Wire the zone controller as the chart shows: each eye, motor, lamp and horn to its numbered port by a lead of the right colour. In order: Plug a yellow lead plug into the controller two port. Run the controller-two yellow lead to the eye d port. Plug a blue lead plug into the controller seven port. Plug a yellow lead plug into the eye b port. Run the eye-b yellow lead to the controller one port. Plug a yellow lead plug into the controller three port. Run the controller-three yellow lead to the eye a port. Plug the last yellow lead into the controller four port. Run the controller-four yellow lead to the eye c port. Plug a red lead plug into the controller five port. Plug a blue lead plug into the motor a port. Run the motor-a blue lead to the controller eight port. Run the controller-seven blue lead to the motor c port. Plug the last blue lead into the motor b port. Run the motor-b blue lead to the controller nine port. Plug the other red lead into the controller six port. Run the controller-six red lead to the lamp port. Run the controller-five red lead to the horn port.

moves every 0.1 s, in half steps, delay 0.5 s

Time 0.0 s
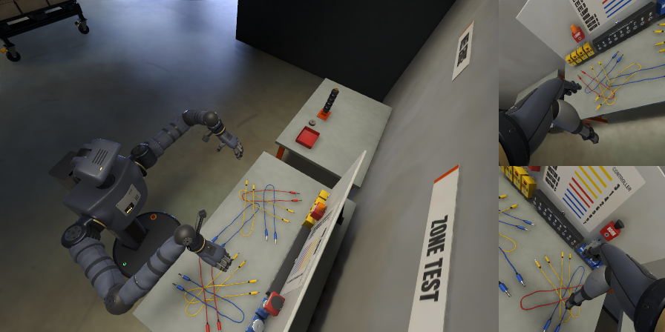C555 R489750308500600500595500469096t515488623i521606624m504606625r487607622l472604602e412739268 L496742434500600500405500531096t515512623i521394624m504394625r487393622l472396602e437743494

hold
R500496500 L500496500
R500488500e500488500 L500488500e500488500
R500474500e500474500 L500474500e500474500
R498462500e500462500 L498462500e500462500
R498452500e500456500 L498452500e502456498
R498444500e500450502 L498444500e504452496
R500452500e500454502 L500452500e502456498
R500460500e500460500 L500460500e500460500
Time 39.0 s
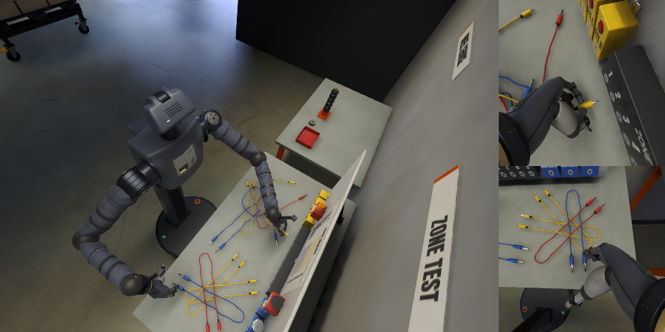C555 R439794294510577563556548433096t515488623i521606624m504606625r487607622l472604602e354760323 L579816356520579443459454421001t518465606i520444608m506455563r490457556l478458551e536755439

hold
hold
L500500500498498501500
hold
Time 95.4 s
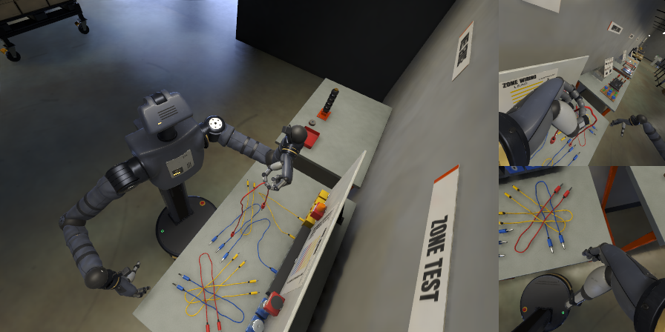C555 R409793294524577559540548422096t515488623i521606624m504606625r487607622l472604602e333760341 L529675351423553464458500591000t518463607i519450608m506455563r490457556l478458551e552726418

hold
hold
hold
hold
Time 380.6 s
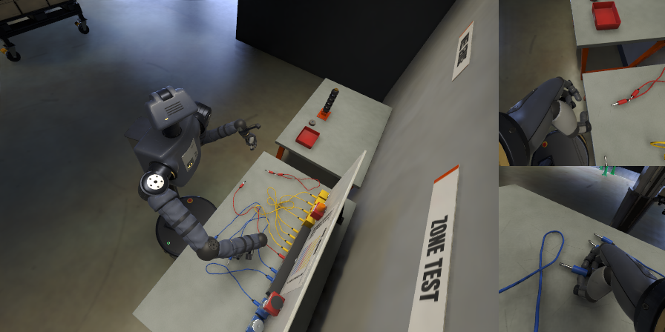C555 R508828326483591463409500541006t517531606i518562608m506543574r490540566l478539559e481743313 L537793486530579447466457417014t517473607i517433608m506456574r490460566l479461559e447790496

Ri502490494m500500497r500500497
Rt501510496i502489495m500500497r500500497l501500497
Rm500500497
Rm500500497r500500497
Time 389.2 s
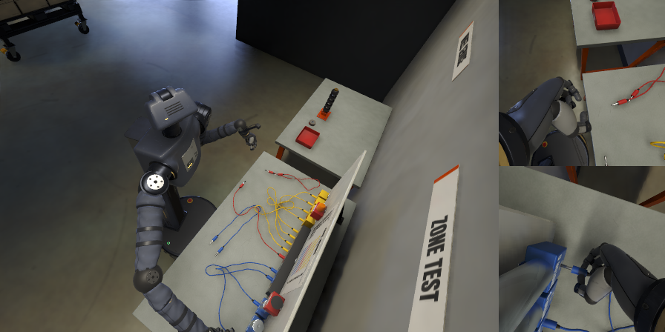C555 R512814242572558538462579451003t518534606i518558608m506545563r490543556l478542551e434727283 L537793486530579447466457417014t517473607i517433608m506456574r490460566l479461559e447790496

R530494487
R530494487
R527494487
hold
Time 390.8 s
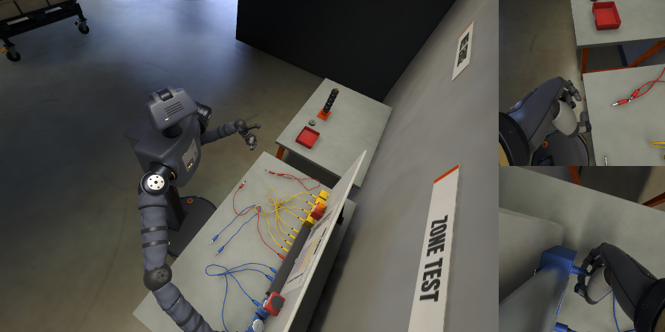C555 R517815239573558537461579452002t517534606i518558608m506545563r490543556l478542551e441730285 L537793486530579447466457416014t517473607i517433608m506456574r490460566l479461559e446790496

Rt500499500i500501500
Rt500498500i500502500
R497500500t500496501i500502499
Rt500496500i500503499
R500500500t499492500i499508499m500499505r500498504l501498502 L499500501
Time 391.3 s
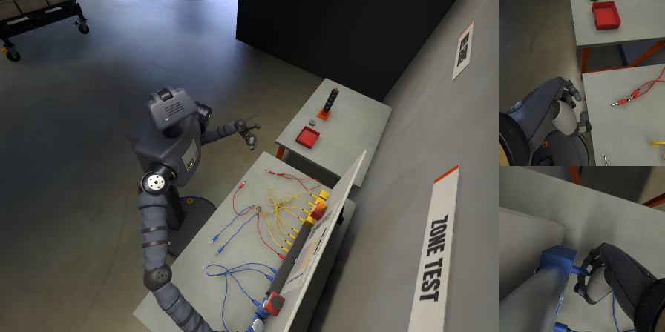C555 R517815239572558537461579452003t518534606i518558608m506545563r490543556l478542551e441730285 L537793486530579447466457416014t517473607i517433608m506456574r490460566l479461559e447790496

Rt500496500i499506500m500499506r500499504l500499503
R501500501m500500506r500498507l501498506 L500500503
R501498501m500500506l500500504
Rt500501499m500499505r500500504l500500502
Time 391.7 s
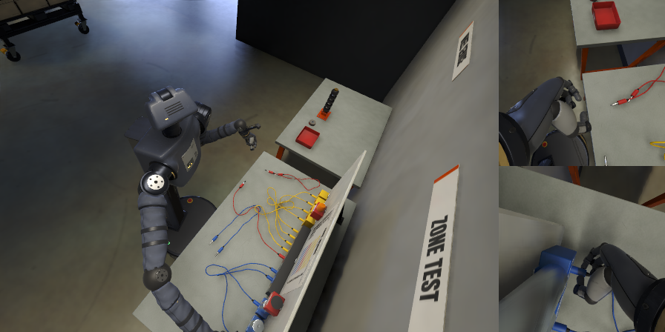C555 R517814239572558537461579452007t518530607i518561608m506545563r490543556l478542551e441730285 L537793486530579447466457417014t517473607i517433608m506456574r490460566l479461559e447790496

Rm500499504r500500502l500500502
R501500499r500500502
hold
R500500500r500500501l501500501
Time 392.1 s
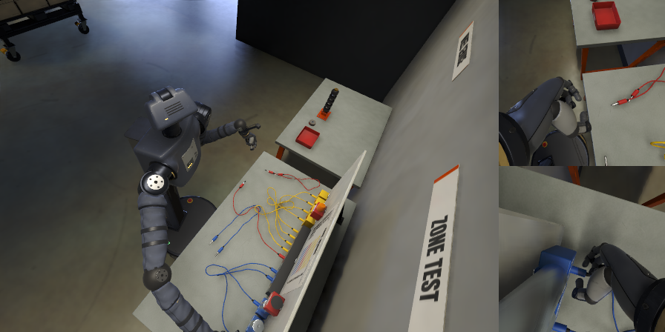C555 R517815239572558537461579452015t518525607i517567608m506544569r490541562l478540556e441730285 L537793486530579447466457417014t517473607i517433608m506456574r490460566l479461559e447790496

R494494497r500500501
R484488493
R473480487l500499501 L499498499
R466474489499496499500
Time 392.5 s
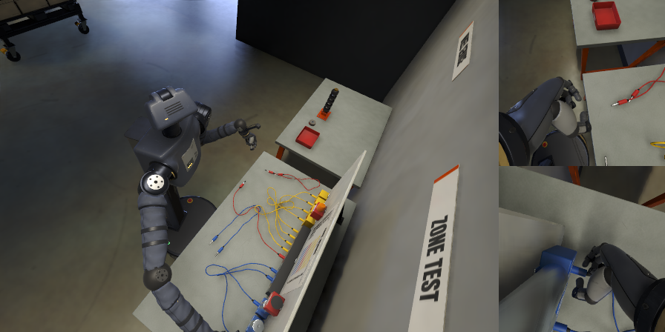C555 R517814239572558537461579452014t518526606i517567608m506543574r490540565l478540558e441730285 L537793486530579447466457417014t517473607i517433608m506456574r490460566l479461559e447790496

R466470494497486500500
R470470504496476501500
R479472518494464503500
R487476533492452503500e487478493
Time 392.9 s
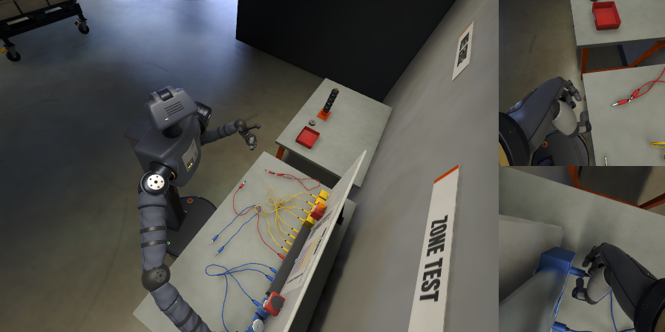C555 R515813237572559537461578452014t518526606i517567608m506543574r490540566l479540559e440730284 L537793486530579447466457417014t517473607i517433608m506456574r490460566l479461559e447790496

R494480540489444503500
R497480542489440503500
R497482545489438500500
R497482545489438500500
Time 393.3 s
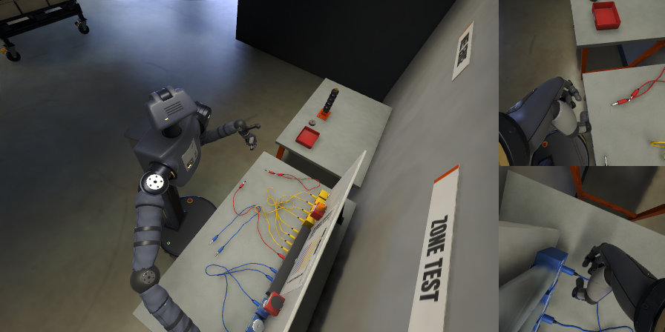C555 R508807237567560544467577445014t518526606i517567608m506543574r490540566l479539560e432726282 L537793486530579447466457417014t517473607i517433608m506456574r490460566l479461559e447790496

R497482545489438497500 L500500500
R500480545490438496500
R499482547490438496500
R499482547489440494500
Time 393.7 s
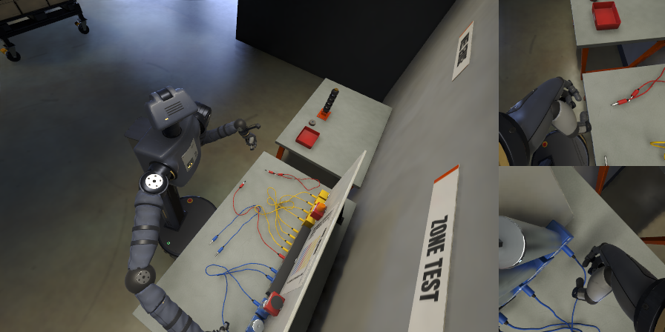C555 R506803247543565562492571431014t517526606i517567608m506543574r490540566l479539560e429722282 L537793486530579447466457417014t517473607i517433608m506456574r490460566l479461559e447790496

R497486545490440493500
R499490547493438493500
R499496547494438492500
R501498547494438489500e506492500
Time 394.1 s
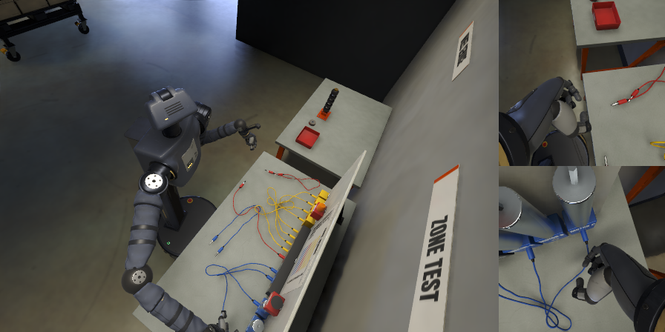C555 R504799257514570570526565429014t517526606i517567608m506543574r490540566l479539560e427720281 L537793486530579447466457417014t517473607i517433608m506456574r490460566l479461559e447790496

R499498547494440489500e507494499
R500498548496440490500
R497502548497438489500
R499500547499438487500
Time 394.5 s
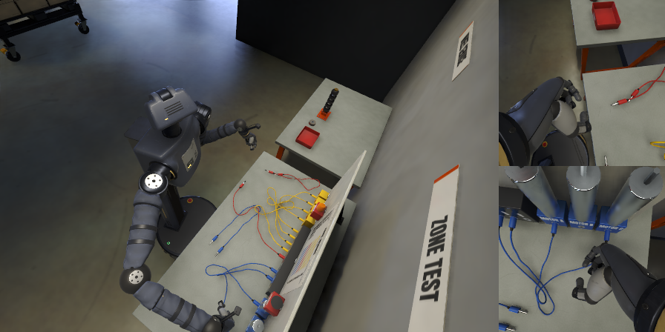C555 R503797266487575565559559444014t517526606i517567608m506543574r490540566l479539560e426720281 L537793486530579447466457417014t517473607i517433608m506456574r490460566l479461559e447790496

R499500547500440489500
R499498547503440489500
R497500548503438489500
R499500549503438489500
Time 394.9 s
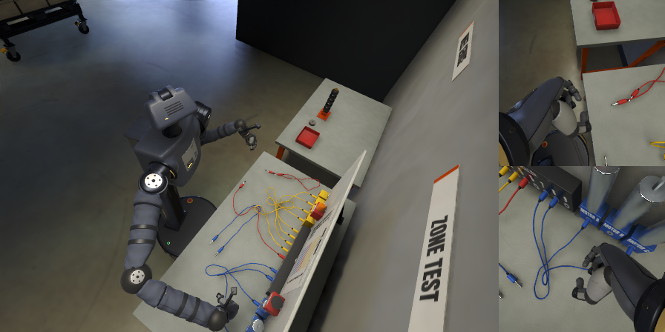C555 R502797276466579551582551475014t517526606i517567608m506543574r490540566l479539560e427719281 L537793486530579447466457417014t517473607i517433608m506456574r490460566l479461559e446790496

R500500548506440489500
R500500548507440490500e525502503
R499500549508440492500
R497498548508440492500
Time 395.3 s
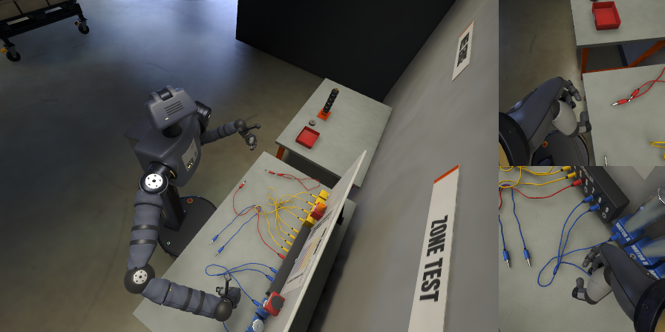C555 R501797285454583533589543514014t517526606i517567608m506543574r490540566l479539560e429720282 L537793486530579447466457417014t517473607i517433608m506456574r490460566l479461559e446790496

R499500549510438493500
R497502548510438493500
R497508548511440494500
R497512548511440497500
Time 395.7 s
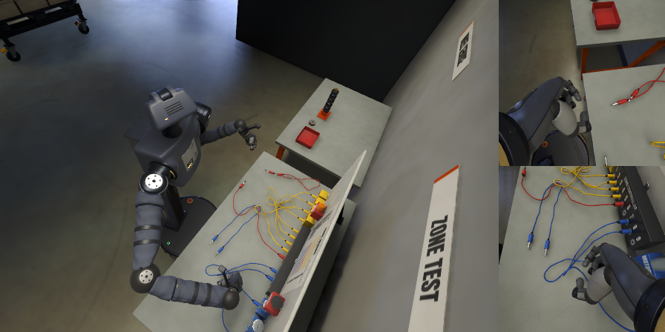C555 R501797295451586514576535554014t517526606i517567608m506543574r490540566l479539560e433722282 L537793486530579447466457417014t517473607i517433608m506456574r490460566l479461559e447790496

R499518549511440497500e547514516
R497524551511440497500e548510517
R496528550511438500500
R496528550511438503500
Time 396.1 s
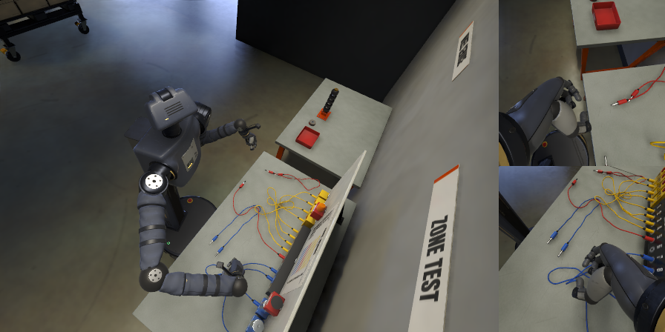C555 R500797304453588497546527585014t517526606i517567608m506543574r490540566l479539560e440724283 L537793486530579447466457417014t517473607i517433608m506456574r490460566l479461559e447790496

R497528548511440503500
R496528550511440503500
R496526550511440506500
R494528548511440506500
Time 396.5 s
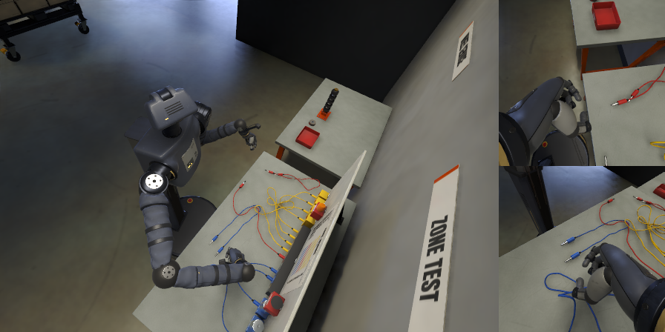C555 R500802315459590485504518598014t517526606i517567608m506543574r490540566l479539560e449726286 L537793486530579447466457417014t517473607i517433608m506456574r490460566l479461559e447790496

R496528544508444506500e548518537
R496528541507450507500e547514538
R497526531506462506500
R497524523504474504500
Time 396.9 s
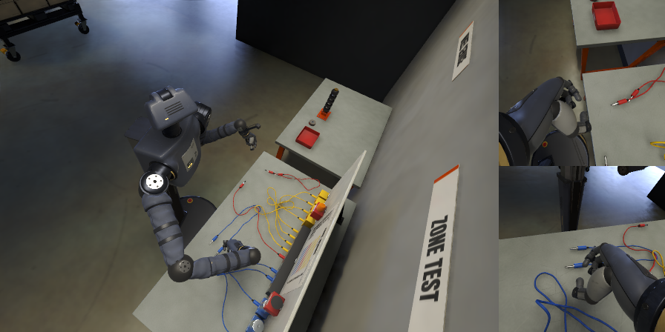C555 R500808325466591475460510591014t517526606i517567608m506543574r490540566l479539560e460732292 L537793486530579447466457416014t517473607i517433608m506456574r490460566l479461559e447790496

R499518510501486501500
R499512504500494500500
hold
hold
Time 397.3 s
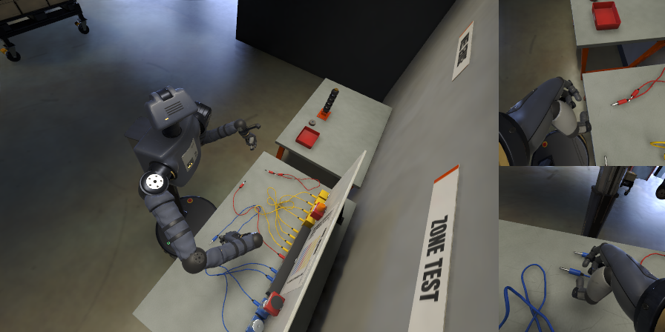C555 R499814334473591469427502569014t517526606i517567608m506543574r490540566l478539560e470736300 L537793486530579447466457417014t517473607i517433608m506456574r490460566l479461559e447790496

hold
R494508497
R487518496500502500500
R480528494501506501500 L500500500
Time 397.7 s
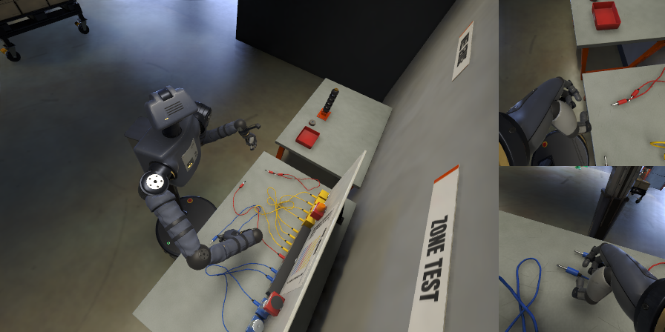C555 R499817336475591468421500562014t517526606i517567608m506543574r490540566l479539560e474739304 L537793486530579447466457417014t517473607i517433608m506456574r490460566l479461559e447790496

R477534494503506500500
R482534496501504499500
R492530497
R497524500
R501518501
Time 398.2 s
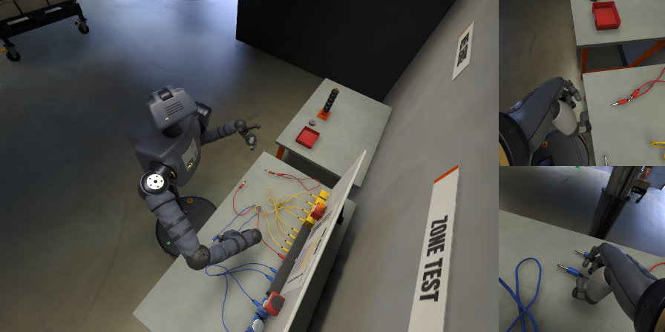C555 R498819335475591468422500562014t517526606i517567608m506543574r490540566l478539560e473740304 L537793486530579447466457417014t517473607i517433608m506456574r490460566l479461559e447790496

hold
hold
hold
Rt500505500i501495500
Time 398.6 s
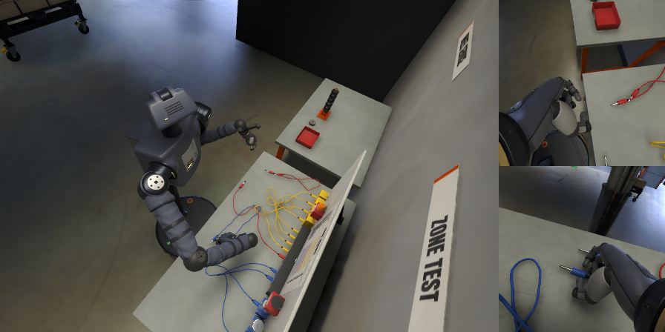C555 R494826334474592469424500565014t517526606i517567608m506543574r490540566l479539560e470743303 L537793486530579447466457417014t517473607i517433608m506456574r490460566l479461559e447790496

hold
Ri500495500
Ri500495500
Rt500501500i500495500
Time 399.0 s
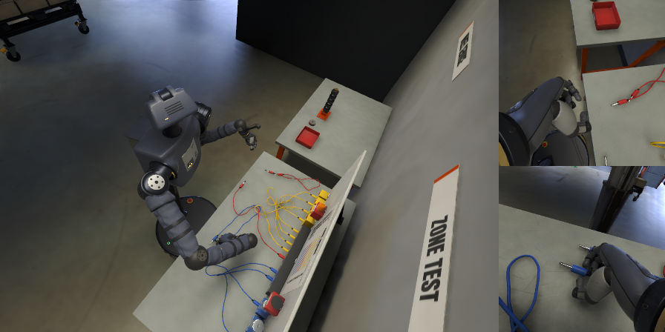C555 R494828334474592469424500565014t517526606i517567608m506543574r490540566l479539560e471744304 L537793486530579447466457417014t517473607i517433608m506456574r490460566l479461559e447790496

Rt500502500i501495500
Rt500500499i500498499
Rt501505498i501495497m500500498r500500498l500501498
Rt501509496i502492495m500500497r500500497l501500497
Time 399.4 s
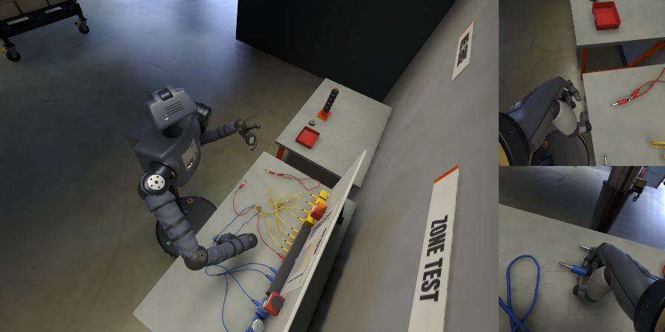C555 R494828334474592469424500565007t518531606i518562608m506543574r490540566l479539560e471744304 L537793486530579447466457417014t517473607i517433608m506456574r490460566l479461559e447790496

Rt501511495i502491494m500500497l501501497
Rt501511495i502489495m500500497r500500497l501501497
Rm500500497r500500497
Rm500500497l500500498
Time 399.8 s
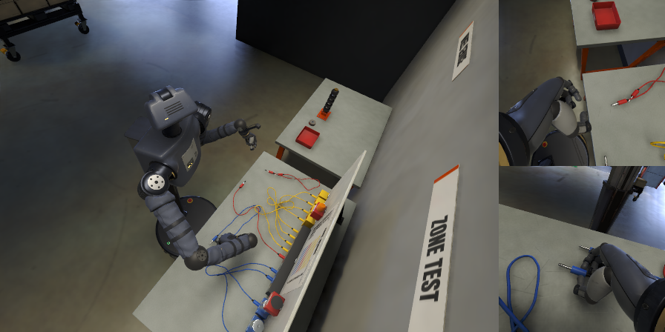C555 R494828334474592469424500565005t517531606i518559608m506543574r490540566l478539560e471744304 L537793486530579447466457417014t517473607i517433608m506456574r490460566l479461559e447790496

Rm500500497r500500497l500500498
hold
R500496500i501489494m500500497r500501497l500501498
R500490500
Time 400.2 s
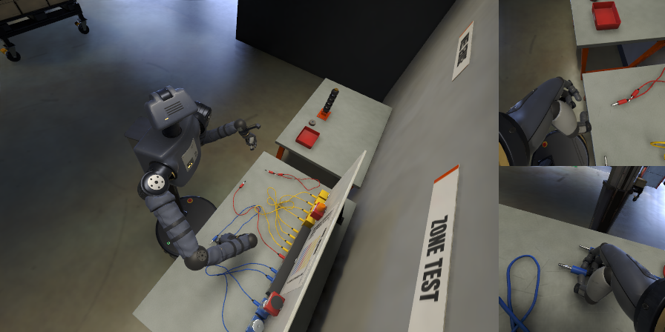C555 R494828334474592469424500565002t518533606i519558607m506543570r490540562l479540556e471744304 L537793486530579447466457417014t517473607i517433608m506456574r490460566l479461559e447790496

R499478499500504500500
R497468494499508499500m500501498r500501498l500501498
R493460487499518499500e480472472
R490456479496532499500
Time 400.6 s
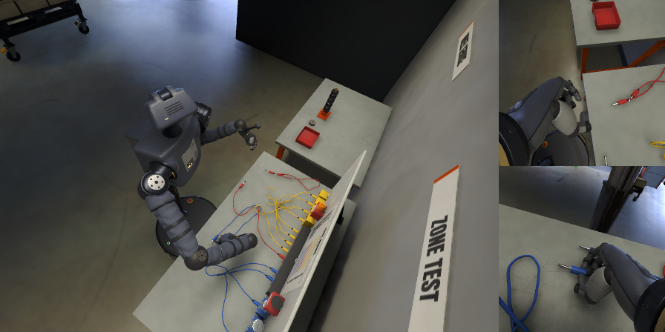C555 R494828334474592469424500565002t518533606i519558608m506543566r490540559l479540554e471744304 L537793486530579447466457417014t517473607i517433608m506456574r490460566l479461559e447790496

R486456472494544497500m500501499r499501499
R483460466493554496500
R479462462492560497500
R479462459492562497500
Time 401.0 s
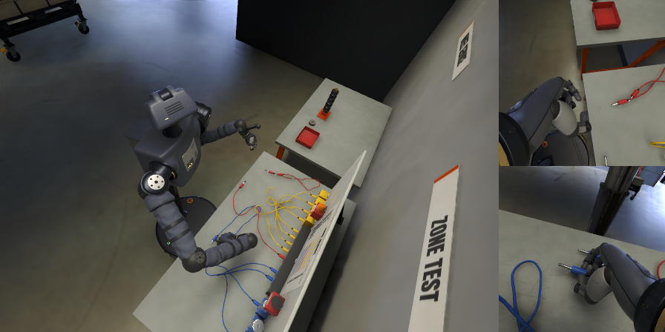C555 R494823334473592470426501568002t518533606i518558608m506544564r490542557l478541551e469742302 L537793486530579447466457417014t517473607i517433608m506456574r490460566l479461559e447790496

R479462459490562499500
R479464462492562500500e425462468
R479464462492562500500
R480462460490562501500
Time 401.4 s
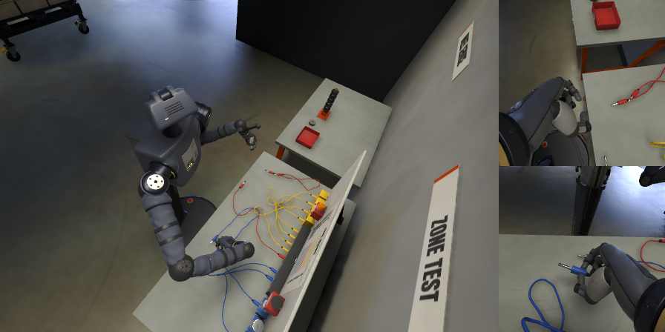C555 R490814328466591476454506588003t518534606i518558608m506545563r490542556l478542551e459736293 L537793486530579447466457417014t517473607i517433608m506456574r490460566l479461559e447790496

R479466459492562503500
R482472459493562504500
R486480460492562506500
R490488462492562506500
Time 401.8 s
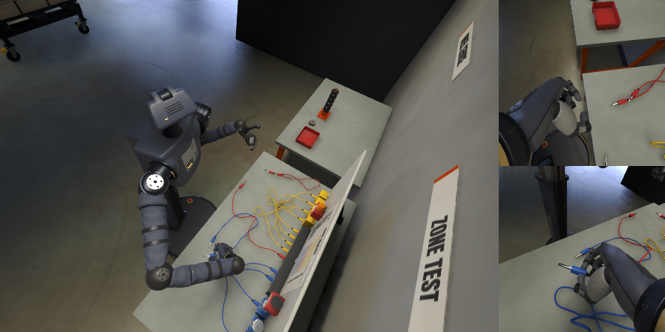C555 R486806320458590488498513599003t518534606i518558608m506545562r489542556l478542551e443729285 L537793486530579447466457417014t517473607i517433608m506456574r490460566l479461559e447790496

R491494460494562506500
R491498460494560506500
R491500460494560508500
R493500462494562508500
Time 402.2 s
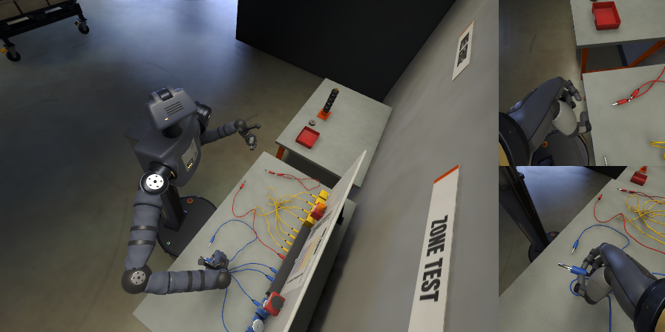C555 R481799311454589502542519589003t518534606i518558608m506545562r489542556l478542551e426722282 L537793486530579447466457417014t517473607i517433608m506456574r490460566l479461559e447790496

R493500462497562508500
R493500462497562508500
R493500462497562508500
R493500462499562510500
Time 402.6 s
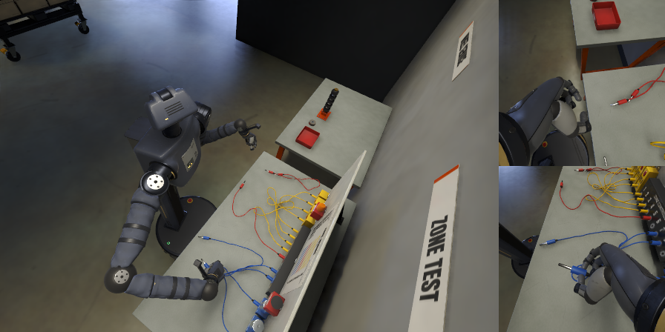C555 R480798304454587519575526560003t518534606i518558608m506545562r489542556l478542551e415718282 L537793486530579447466457417014t517473607i517433608m506456574r490460566l479461559e447790496

R493500462501562510500
R493500462501562510500
R491500463503560508500
R491500463503560508500
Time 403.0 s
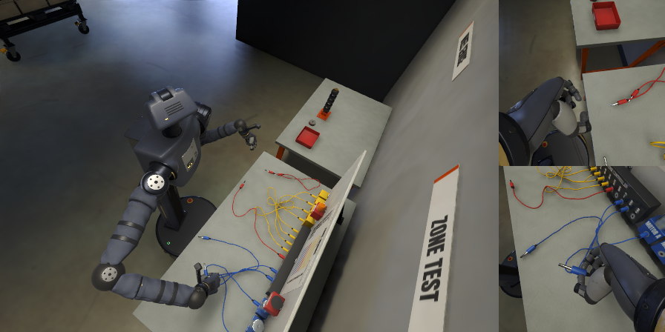C555 R478798296462585537592533520003t518534606i518558608m506545562r489542556l478542551e406715283 L537793486530579447466457417014t517473607i517433608m506456574r490460566l479461559e447790496

R491500463503562508500
R496500465504562507500e476494507
R503502466506562506500
R513508470507562507500
